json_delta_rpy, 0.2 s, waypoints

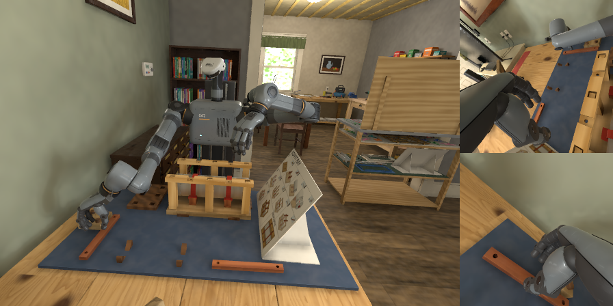R 721 -325 798, -1 0 -100, 7 -100 0, 38, tips 16 19 124, 26 74 125, 6 74 125, -15 75 121. L 540 160 1056, 0 0 -100, -81 59 0, 47, tips 17 -14 123, 26 -78 125, 6 -79 125, -15 -79 121. Base. Camera 1332 159 1322, -94 -5 -34, -7 100 5

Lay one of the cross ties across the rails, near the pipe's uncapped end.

{"right": {"position": {"x": -0.3, "y": 0.1, "z": -0.6}, "thumb": {"thumb_x": -0.1, "thumb_y": 0.0, "thumb_z": 0.0}, "index": {"index_x": 0.0, "index_y": 0.1, "index_z": -0.4}, "middle": {"middle_x": 0.0, "middle_y": 0.4, "middle_z": 0.1}, "ring": {"ring_x": -0.4, "ring_y": -0.2, "ring_z": 0.0}}, "left": {"position": {"x": -0.3, "y": 0.0, "z": -0.6}, "thumb": {"thumb_x": 0.0, "thumb_y": -0.1, "thumb_z": 0.0}, "index": {"index_x": 0.1, "index_y": 0.2, "index_z": 0.0}, "ring": {"ring_x": -0.3, "ring_y": -0.1, "ring_z": 0.0}}}
